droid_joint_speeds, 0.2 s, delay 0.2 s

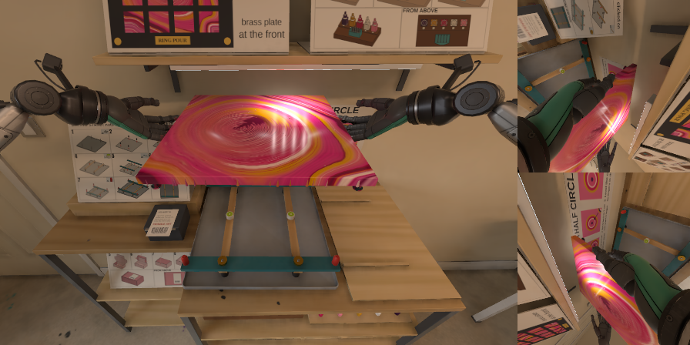R joints 48 63 -33 106 90 -48 139, 570 -190 489, 51 85 14, 43 -11 -90, 15, tips 69 88 87, 30 115 118, 5 122 125, -19 114 119, -42 97 103. L joints 43 58 -25 105 87 -53 136, 570 192 489, 50 -86 13, -43 -11 90, 16, tips 69 -87 87, 30 -114 118, 6 -122 125, -19 -115 119, -42 -98 103. Torso joints 443. Base. Head 0 38. Camera 88 -1 665, 79 0 -62, 0 -100 0

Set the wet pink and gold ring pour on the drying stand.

[-0.07, -0.01, -0.01, -0.02, 0.00, 0.06, -0.06, 0.85, 0.000, 0.000, 0.000, 0.000, 0.000, 0.000, 0.000, 0.000, 0.000, 0.000, 0.000, 0.000, 0.000, 0.001, -0.006, -0.06, -0.02, -0.02, -0.01, -0.02, 0.05, -0.04, 0.85, 0.000, 0.000, 0.000, 0.000, 0.000, 0.000, 0.003, -0.005, -0.001, 0.000, 0.000, 0.000, 0.000, 0.000, 0.000, 0.000, 0.000, 0.000, 0.00, 0.00, 0.00]
